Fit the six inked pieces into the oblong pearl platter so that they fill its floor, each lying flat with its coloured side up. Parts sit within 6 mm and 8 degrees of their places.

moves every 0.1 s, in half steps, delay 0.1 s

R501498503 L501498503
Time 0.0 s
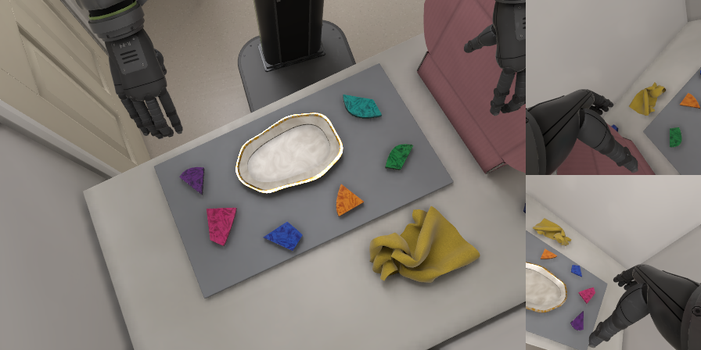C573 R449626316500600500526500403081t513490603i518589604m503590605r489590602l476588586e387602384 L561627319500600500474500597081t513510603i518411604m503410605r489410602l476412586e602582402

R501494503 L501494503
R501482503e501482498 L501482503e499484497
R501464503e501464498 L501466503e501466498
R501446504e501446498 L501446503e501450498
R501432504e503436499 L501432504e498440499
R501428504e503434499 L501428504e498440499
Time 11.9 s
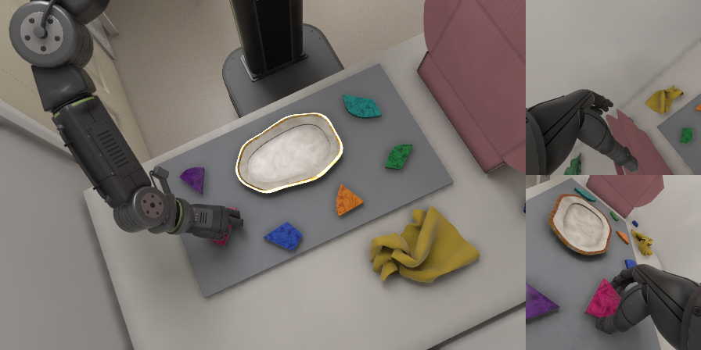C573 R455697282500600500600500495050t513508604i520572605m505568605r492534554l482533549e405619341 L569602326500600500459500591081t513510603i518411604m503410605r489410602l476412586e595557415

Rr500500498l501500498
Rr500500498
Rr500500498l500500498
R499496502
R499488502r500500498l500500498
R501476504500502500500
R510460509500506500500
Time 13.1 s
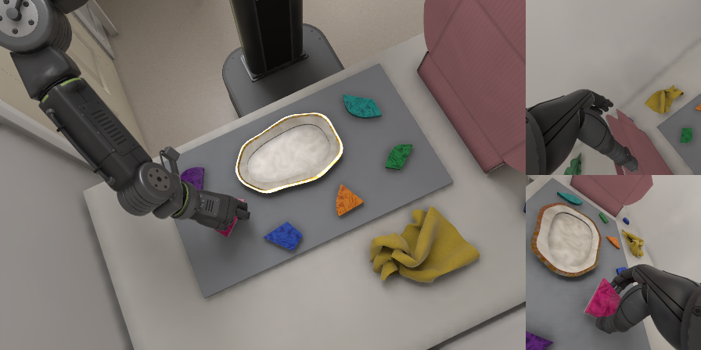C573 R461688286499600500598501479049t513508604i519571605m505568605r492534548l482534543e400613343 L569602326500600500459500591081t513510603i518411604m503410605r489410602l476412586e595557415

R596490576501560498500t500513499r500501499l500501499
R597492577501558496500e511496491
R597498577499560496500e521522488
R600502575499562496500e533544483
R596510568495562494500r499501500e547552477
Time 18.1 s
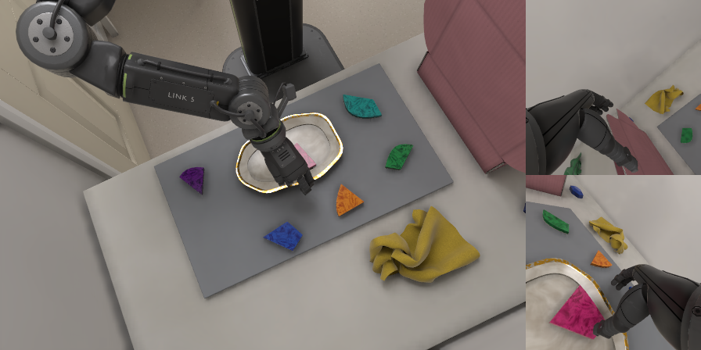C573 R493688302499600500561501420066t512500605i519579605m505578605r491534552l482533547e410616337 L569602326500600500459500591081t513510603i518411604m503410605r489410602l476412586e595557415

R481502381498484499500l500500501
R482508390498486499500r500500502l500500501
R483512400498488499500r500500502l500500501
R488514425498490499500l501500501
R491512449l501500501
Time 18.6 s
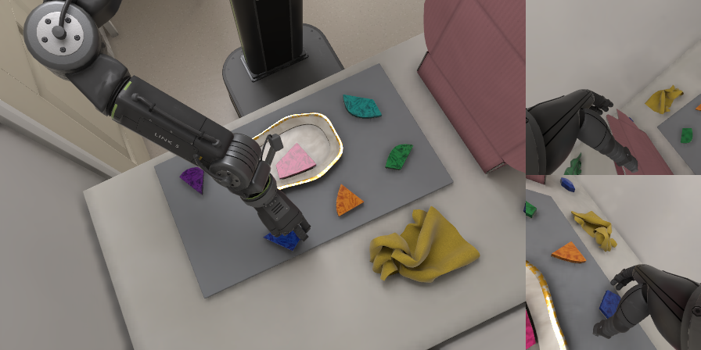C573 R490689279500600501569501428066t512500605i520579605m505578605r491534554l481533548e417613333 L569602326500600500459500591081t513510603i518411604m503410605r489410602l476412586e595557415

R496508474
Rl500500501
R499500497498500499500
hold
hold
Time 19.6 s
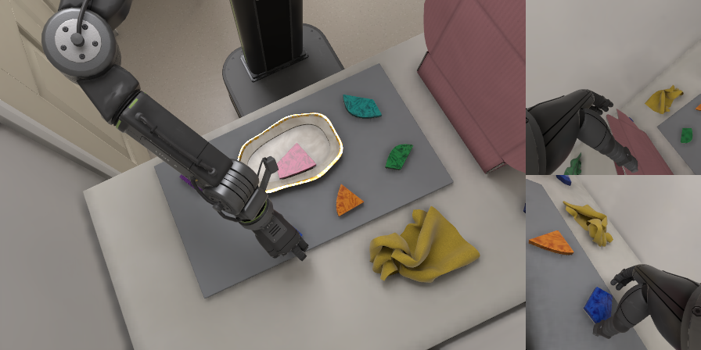C573 R489693273500600500571500429066t512500605i520579605m505578605r491534555l482533550e421615332 L569602326500600500459500591081t513510603i518411604m503410605r489410602l476412586e595557415

R501524504t500505500i500494500m500495500
R501516503i500494500m500495500
Rt500505500i500494500m500495500
Rt500504500i500494500m500495500
Rt500504500i500494500m500495500
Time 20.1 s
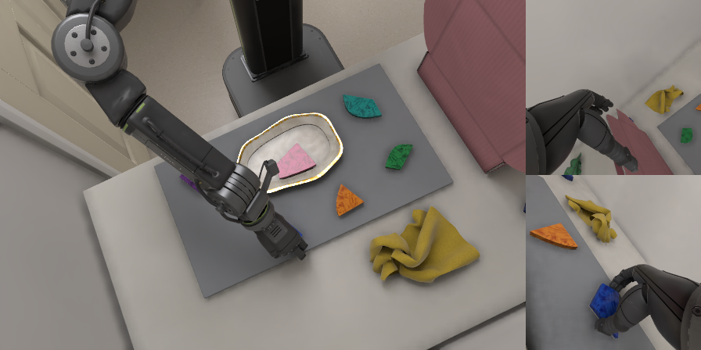C573 R489697273500600500571500429053t512506605i520571605m505572605r491534555l482533550e422618332 L569602326500600500459500591081t513510603i518411604m503410605r489410602l476412586e595557415

Rt500504500i500495500m500500499
Rt500501500i500499500m500499500
Rt500505500i499498500m500497500
Rt501510500i499496500m500494500r500500498l501500498
Rt501513499i499494500m500493499
Rm500494499r500500497
Rt500513499i500493500m500493499l500500498
Ri500493499r500500498
Rr500500498l500500498
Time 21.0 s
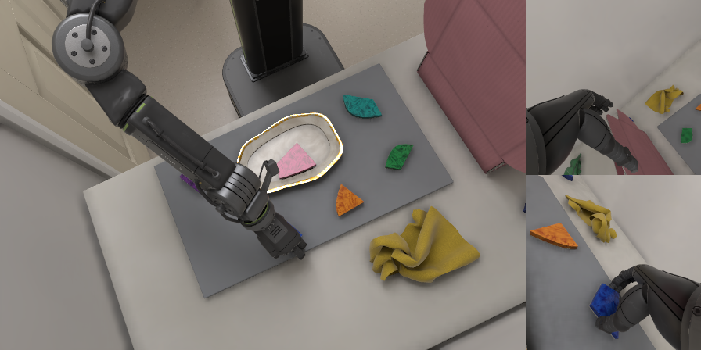C573 R489697273500600500571500429048t513508605i520567606m505570605r491534552l482533547e422618332 L569602326500600500459500591081t513510603i518411604m503410605r489410602l476412586e595557415

Rr500500498
hold
Rr500501498l500501498
hold
hold
R501498504r500501498l500501499
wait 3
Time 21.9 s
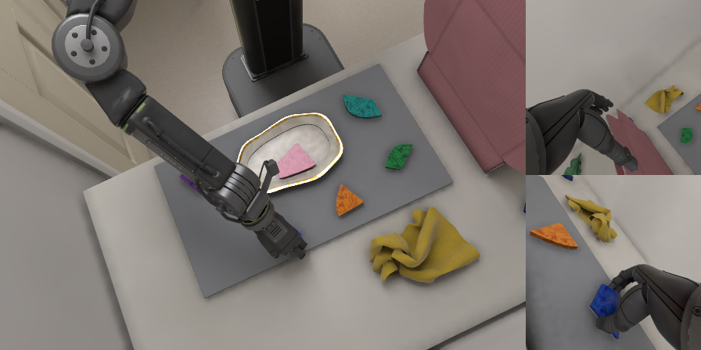C573 R489697273500600500571500429048t512508605i520567605m506570605r492535547l482535543e422618332 L569602326500600500459500591081t513510603i518411604m503410605r489410602l476412586e595557415

R499488504e501490498
R499476504e496482499
R500458513500494500500
R501448523500486500500
R500448546500470500500
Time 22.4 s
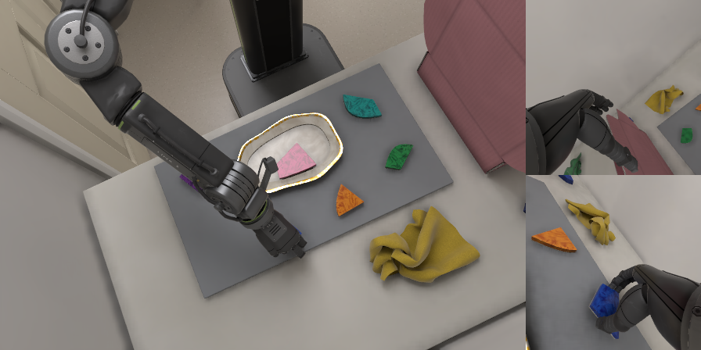C573 R489693273500600500572500430048t512508605i520567605m506570605r492535547l482535543e421615332 L569602325500600500459500591081t513510603i518411604m503410605r489410602l476412586e595557415

R499456565500456500500
R498470585500442500500
R499482598500432500500
R499492604502426501500
R498496606503424499500
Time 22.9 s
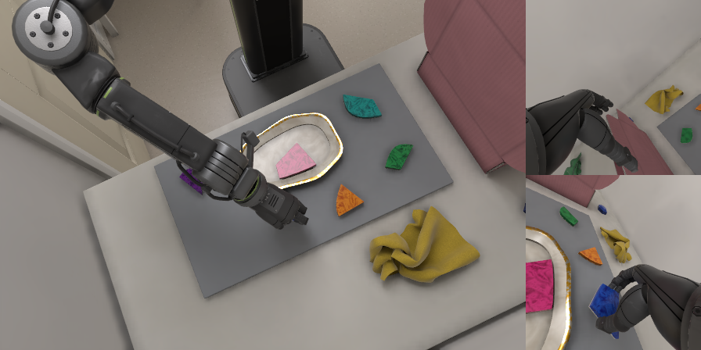C573 R488687287499600499591500458048t512508605i520567605m506570605r492535547l482535543e413612335 L569602326500600500459500591081t513510603i518411604m503410605r489410602l476412586e595557415

R497498608503424499500
R497498608503424499500t502513499r500501499
R499502609503424499500e487506508
R498508606502426501500e494508505
R499516598500430500500
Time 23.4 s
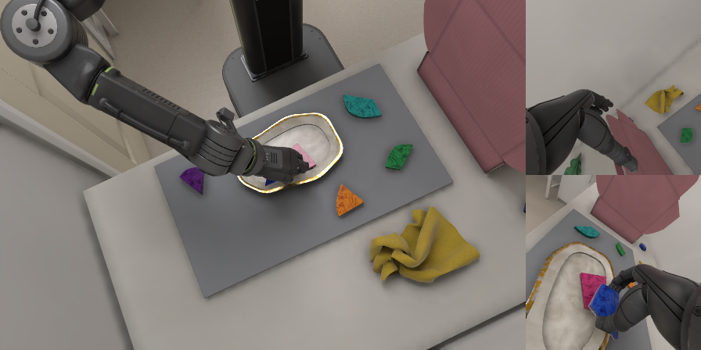C573 R488687308500600500600500508048t513508605i520567605m506570605r492536547l482535543e406614339 L569602326500600500459500591081t513510603i518411604m503410605r489410602l476412586e595557415

R499522590502438501500
R499524569503452499500
R500520548503466499500
R500512527
hold
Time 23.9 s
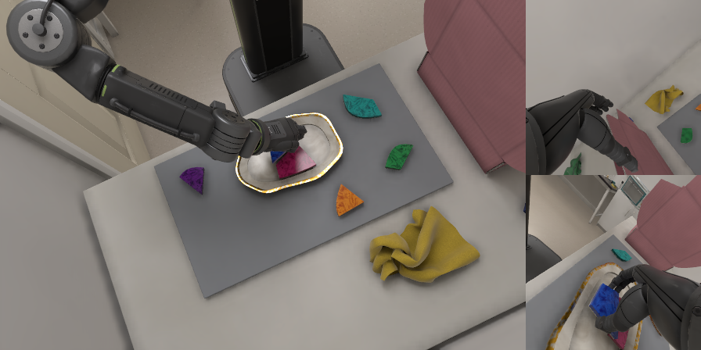C573 R487691322500600500591500542048t513508605i520567605m506570605r492536547l482535543e407617339 L569602326500600500459500591081t513510603i518411604m503410605r489410602l476412586e595557415

hold
Rt500513499
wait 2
R501502503
R501508503
R501512503
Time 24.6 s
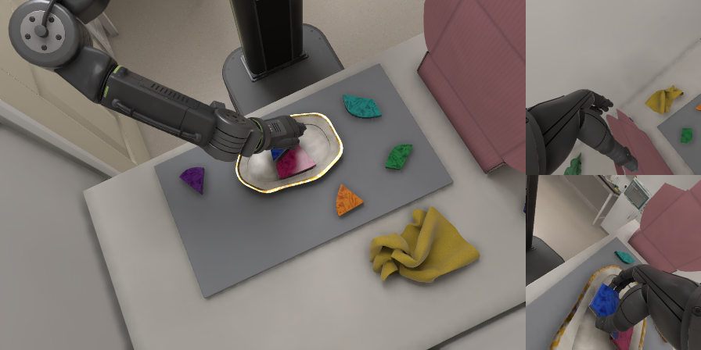C573 R487692323500600500590500544048t513508605i520567605m506570605r492536547l482535543e407617339 L569602326500600500459500591081t513510603i518411604m503410605r489410602l476412586e595557415

R501512503
R503508499
R504504495
R504502495
Rt499510499i499496499m500495499
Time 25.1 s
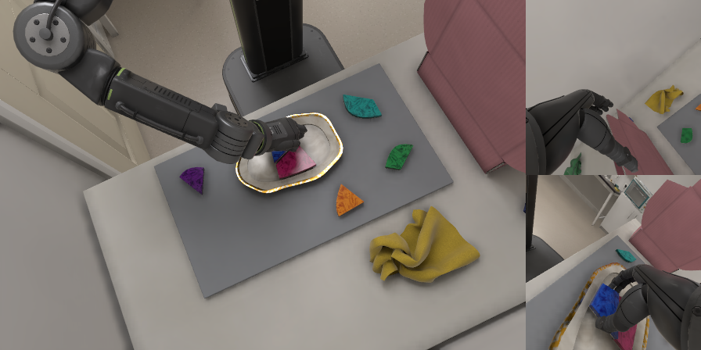C573 R488694323500600500590500544048t513508605i520567605m506570605r492536547l482535543e408618339 L569602326500600500459500591081t513510603i518411604m503410605r489410602l476412586e595557415

Rt500503500i500499500m500498500
Rt500499500i500501500m500501500
R499496502t501499500i500501500m500501500
Rt500498500i500502500m500502500
Rt500498500i500503500m500503500
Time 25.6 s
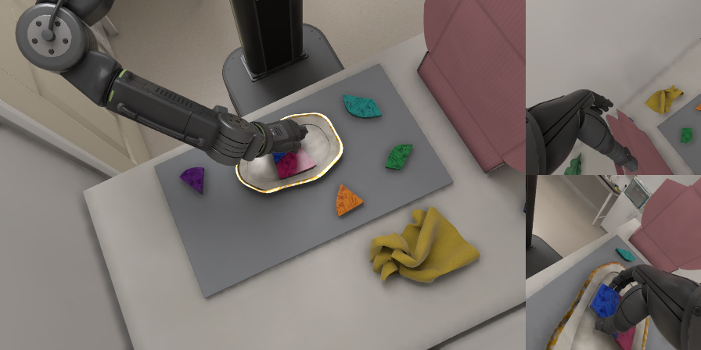C573 R488694322500600500590500544051t513506605i520568605m506571606r492536547l482535543e408619339 L569602326500600500459500591081t513510603i518411604m503410605r489410602l476412586e595557415

Rt500497500i500503500m500503500
R501500503499498502500t500499500i500505500r500500501l500500501
Rr500498505l501498503
Rr500499504l501497504
R499498502500500500500r500499506l500498504
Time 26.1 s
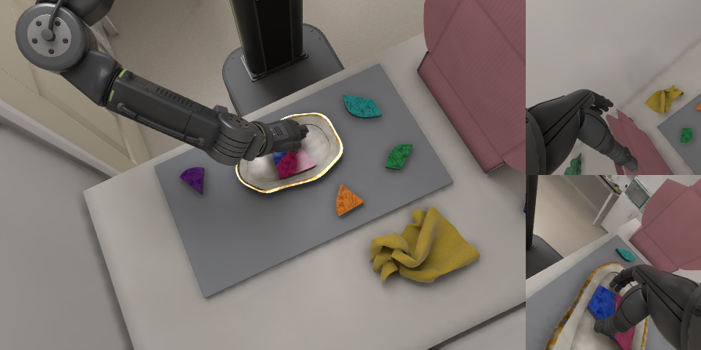C573 R488694322500600500589500545058t513504605i520573605m506574606r492535548l482535544e408619338 L569602326500600500459500591081t513510603i518411604m503410605r489410602l476412586e595557415

Rl500500503
Rr500499504l500500502
Rr500500502
Rr500500501l500500501
hold
R501492503
R503484503
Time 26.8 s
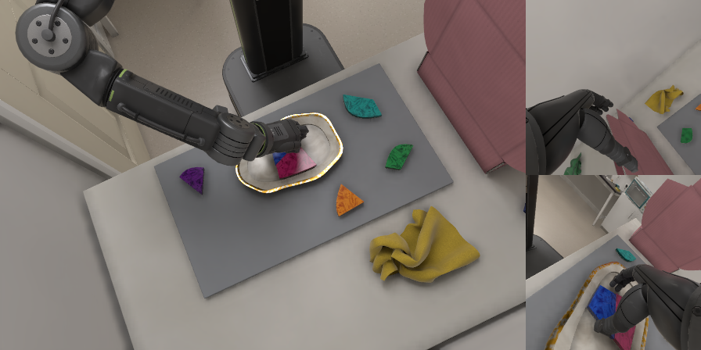C573 R488694322500600500589500545058t513504605i520574605m506574606r492534555l482533549e408618338 L569602326500600500459500591081t513510603i518411604m503410605r489410602l476412586e595557415

R510472507500494500500
R525464514500486500500t500501500i500499500
R554464528500470500500e546490475
R582468540500454500500e579496462
R607480553500440500500
